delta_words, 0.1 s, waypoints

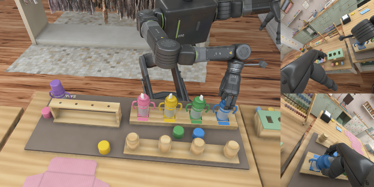R 385 716 651, 0 100 0, -32 0 -95, 45, tips 12 16 124, 25 75 125, 6 77 126, -10 42 56, -22 41 51. L 571 504 862, 0 100 0, -30 0 95, 96, tips 15 12 123, 21 -106 124, 4 -106 125, -13 -107 122, -28 -104 102. Base. Camera 855, 0 71 70, 100 1 0

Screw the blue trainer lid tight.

R away 2 tipaway 0 close 14t506519497i498491499m499489498r500499501l500500500 L right 0 tipaway 0 B500500500
